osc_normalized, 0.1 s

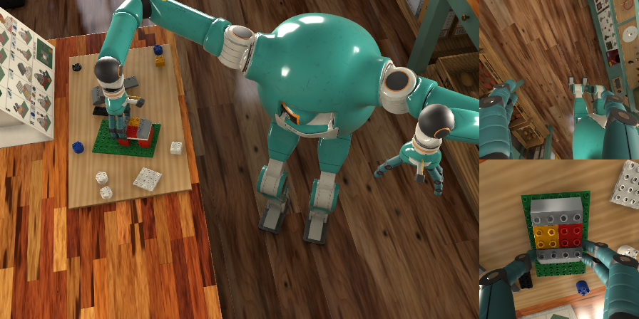R 305 -530 880, 2 0 -100, 99 17 2, 66, tips 0 -41 145, 12 42 147, -12 42 147. L 371 296 1032, 1 0 -100, 0 -100 0, 126, tips 0 75 145, 12 -74 147, -12 -74 147. Base. Camera 1152 112 2158, -53 -17 -83, -29 96 -1

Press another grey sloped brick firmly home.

[0.000, 0.000, 0.028, 0.000, 0.000, 0.000, -0.07, 0.000, 0.000, 0.000, 0.000, 0.000, 0.000, 0.000, 0.000, 0.000, 0.000, 0.000, 0.000, 0.000, 0.000, 0.000, -1.00, 0.000, 0.000, 0.000, 0.000, 0.000, 0.000, 0.000, 0.000, 0.000, 0.000, 0.000, 0.000]
